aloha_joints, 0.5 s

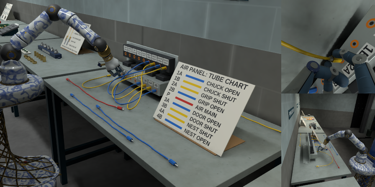R joints 10 44 -35 92 69 41 -83, 609 -290 72, 51 -1 -86, 86 0 51, 28, tips 0 28 103, 17 9 147, -17 9 146. Torso joints 523. Base. Camera -287 -1720 609, 56 75 -36, 81 -59 2
[0.173, 0.772, -0.619, 1.605, 1.208, 0.724, -1.441, 0.20, 0.000, 0.028, 0.103, 0.017, 0.009, 0.147, -0.017, 0.009, 0.146, 0.523, 0.000, 0.000, 0.000]

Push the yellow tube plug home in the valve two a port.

[0.173, 0.775, -0.621, 1.601, 1.203, 0.728, -1.436, 0.04, 0.000, 0.028, 0.103, 0.001, 0.000, 0.141, -0.002, 0.000, 0.140, 0.523, 0.000, 0.000, 0.000]
